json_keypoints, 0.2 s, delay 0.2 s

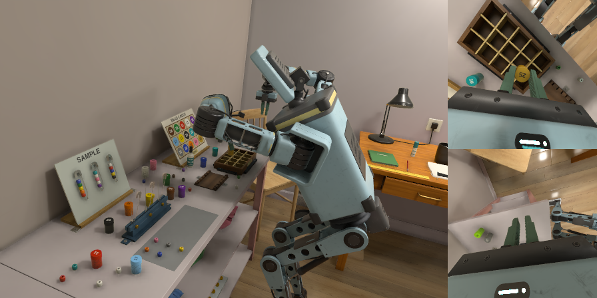R 380 -424 182, 0 -1 -100, -100 2 0, 13. L 419 -15 107, -27 -15 -95, -48 87 0, 28. Base. Camera -43 1348 677, 32 -87 -38, -92 -37 8
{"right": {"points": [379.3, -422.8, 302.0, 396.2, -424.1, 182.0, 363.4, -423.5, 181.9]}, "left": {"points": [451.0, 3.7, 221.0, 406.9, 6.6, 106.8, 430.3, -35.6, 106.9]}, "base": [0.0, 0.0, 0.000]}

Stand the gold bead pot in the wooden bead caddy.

{"right": {"points": [379.1, -423.1, 302.4, 396.1, -424.1, 182.5, 363.3, -423.6, 182.4]}, "left": {"points": [416.2, -108.9, 216.7, 376.4, -93.6, 102.7, 382.2, -134.8, 102.7]}}
